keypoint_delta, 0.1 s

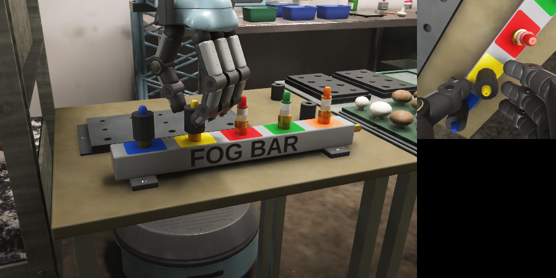R -21 182 573, 0 100 -1, 80 0 -60, 39, tips 0 -33 176, 30 30 178, 0 30 178, -30 30 178. Camera 293, 0 39 92, 100 0 0

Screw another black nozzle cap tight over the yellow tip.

R500500500495500476507500525t500500500i500500500m500500500r500500500
